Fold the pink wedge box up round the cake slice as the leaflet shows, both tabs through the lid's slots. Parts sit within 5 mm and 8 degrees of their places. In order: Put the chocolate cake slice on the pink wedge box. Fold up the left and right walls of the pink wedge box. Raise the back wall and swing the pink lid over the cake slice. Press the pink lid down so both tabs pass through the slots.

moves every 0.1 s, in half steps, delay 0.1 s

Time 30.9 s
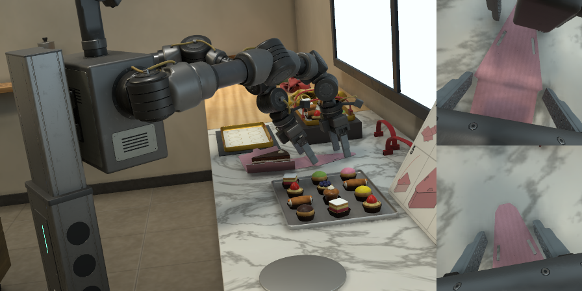C515 R579637703517598504522500402072e528552654 L553635697544589509521500402110e475550722

R501502498500502500496 L502508501
R501504498 L503512499
R501506498 L501512498
R500506500500500500497
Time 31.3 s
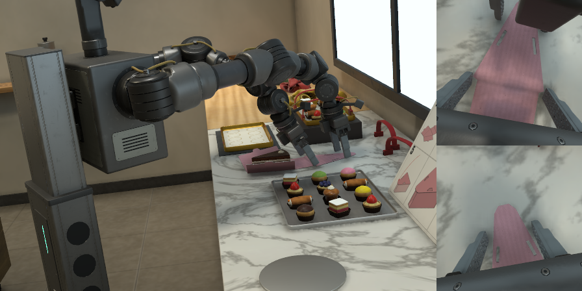C515 R580637702517598504521500402068e528553654 L553637697544589509521500402110e475552722

R500502500
L500504500500500500500
L500504500500500500497
hold
hold
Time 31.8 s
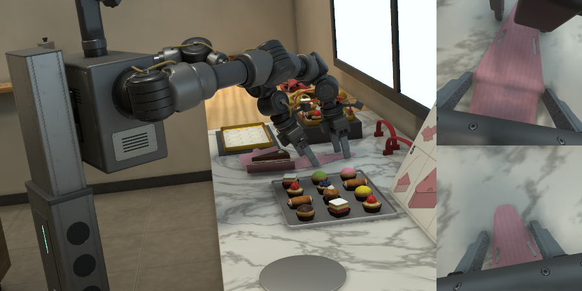C515 R580638702517598504521500402065e528553654 L553637697545589510521500402110e475552721

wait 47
L500502500
hold
L500498500500500500497
L500498500500500500496
L500496500
R500500500500500500497 L500496500500500500496
